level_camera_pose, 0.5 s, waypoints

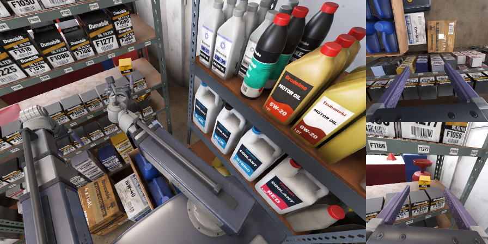R -279 492 608, -21 17 96, 98 0 21, 80. L -511 691 362, 0 100 0, -82 0 -57, 80. Camera 1600, 0 80 60, 100 0 0
R430623402479517596598500521080 L372673341500600500418500443080

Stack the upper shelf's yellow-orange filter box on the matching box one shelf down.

R430635402479515597598500521080 L372686341
